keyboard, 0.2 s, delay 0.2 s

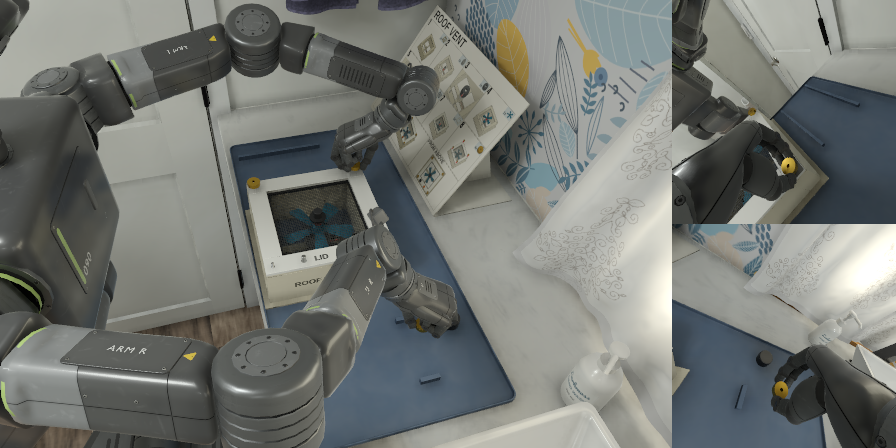R 161 759 475, 1 100 0, 100 -1 -1, 16, tips 15 30 124, 24 60 126, 6 62 125, -10 41 57, -22 41 52. L 50 708 822, 0 100 4, 100 1 -2, 16, tips 14 -28 125, 24 -61 125, 7 -59 125, -10 -43 56, -22 -42 51. Base. Camera 822, 1 74 68, 100 -2 0

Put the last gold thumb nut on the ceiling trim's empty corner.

R> a22 r8 w8 q15 x15 ring 0 2 -1 little 0 1 -1 L> x15
